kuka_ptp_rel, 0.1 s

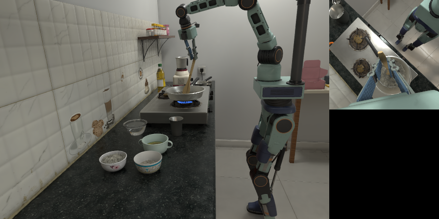R joints -48 30 -58 83 7 88 -68, 482 -4 384, -17 -29 -94, -86 50 0, 20. Torso joints 444. Base. Camera 333 1489 501, 22 -93 -29, -97 -21 -6

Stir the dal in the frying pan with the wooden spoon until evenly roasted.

GRIP(0.0)
